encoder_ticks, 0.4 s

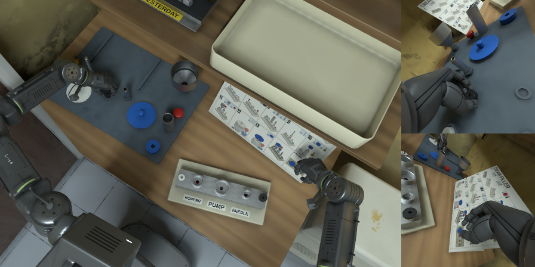R joints 107 51 -106 74 126 -62 -44, 601 -259 173, 0 0 -100, 51 86 0, 8, tips 12 29 104, 20 50 105, 5 50 105, -8 34 56, -18 32 50. L joints 72 84 -85 87 118 -50 -53, 477 454 23, 0 0 -100, -74 67 0, 18, tips 13 -23 104, 19 -54 105, 4 -55 105, -8 -34 51, -18 -33 45. Torso joints 724. Base. Camera 182 -125 1251, 29 17 -94, 60 -79 5
3270,2627,841,2889,3482,1340,1547,8,12,29,104,20,50,105,5,50,105,-8,34,56,-18,32,50,2869,3009,1076,3041,3395,1474,1442,18,13,-23,104,19,-54,105,4,-55,105,-8,-34,51,-18,-33,45,724,0,0,2048

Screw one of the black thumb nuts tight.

3266,2633,852,2894,3494,1317,1509,13,12,26,104,20,52,105,5,52,105,-8,35,55,-18,32,51,2883,3014,1088,3051,3384,1454,1462,4,15,-44,97,18,-44,102,5,-45,101,-8,-35,48,-18,-35,43,724,0,0,2048
